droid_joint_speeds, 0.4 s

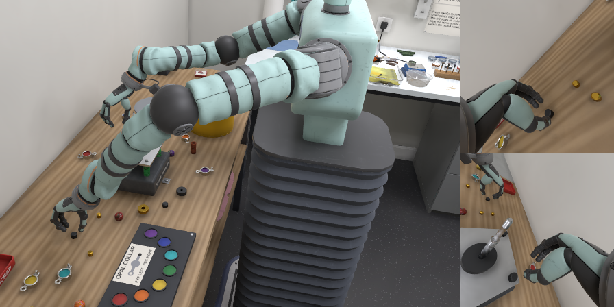R joints 59 11 -45 67 56 -75 40, 565 53 158, 0 0 -100, 82 57 0, 24, tips 13 21 104, 20 57 105, 5 58 105. L joints 76 53 -125 69 35 -15 107, 563 370 34, 0 0 -100, -100 -6 0, 27, tips 13 -19 104, 20 -59 105, 5 -59 105. Torso joints 342. Base. Camera 99 1081 822, 10 -82 -57, -98 -17 7

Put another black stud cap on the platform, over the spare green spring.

[0.00, 0.00, 0.00, 0.01, 0.00, 0.00, 0.00, 0.69, 0.000, 0.000, 0.000, 0.000, 0.000, 0.000, 0.000, 0.000, 0.000, -0.14, -0.09, 0.08, -0.16, -0.05, 0.04, -0.01, 0.67, 0.000, 0.000, 0.000, 0.000, 0.000, 0.000, 0.000, 0.000, 0.000, 0.000, 0.000, 0.000, 0.000]
